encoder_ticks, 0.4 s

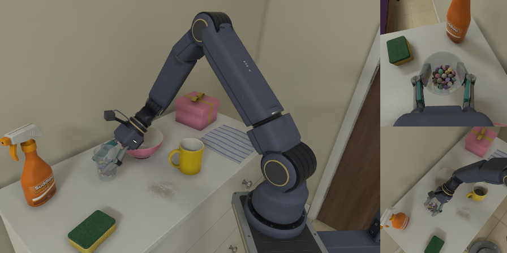R joints -36 44 4 106 71 51 40, 336 416 78, -41 65 -63, 84 54 0, 59. Camera -309 250 574, 86 -10 -49, -8 -99 6
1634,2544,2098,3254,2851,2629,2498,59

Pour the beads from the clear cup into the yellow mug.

1683,2477,2031,3177,2618,2787,2495,50
